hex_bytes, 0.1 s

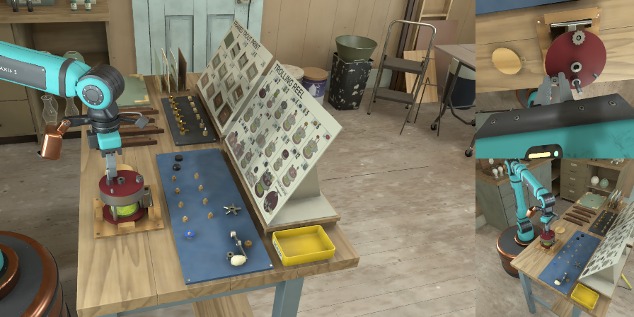R -282 631 894, 0 100 0, 39 0 -92, 16. Camera 742, 3 54 84, 100 -6 0

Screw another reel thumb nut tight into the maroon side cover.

8008008008037FE808B7D
